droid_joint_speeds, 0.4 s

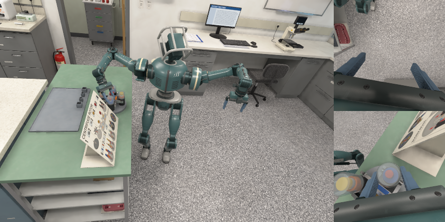R joints 84 125 -88 126 -56 65 -64, 260 -403 127, 35 51 -79, 83 -56 0, 51. L joints 11 115 3 100 117 -100 11, 335 474 285, 0 0 -100, 0 100 0, 110. Torso joints 382. Base. Camera 1343 25 1034, -76 1 -65, -10 99 13

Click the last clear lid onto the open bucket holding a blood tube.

[0.03, -0.04, -0.14, 0.00, -0.10, -0.09, 0.01, 0.63, -0.03, 0.01, 0.01, 0.01, 0.00, 0.02, 0.01, 0.00, 0.005, 0.000, 0.000, 0.000]
